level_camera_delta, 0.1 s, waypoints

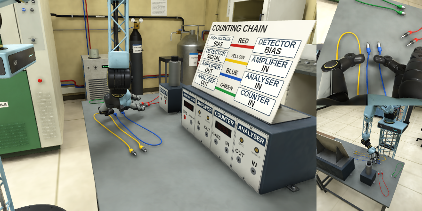R -199 384 1007, -19 72 66, 90 -13 41, 21, tips 0 -23 158, 30 122 159, 0 21 160, -30 122 159. Camera 418, 0 33 94, 100 0 0

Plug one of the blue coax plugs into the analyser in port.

R498503504501500499499t500501500i500503497m500500500r500503497
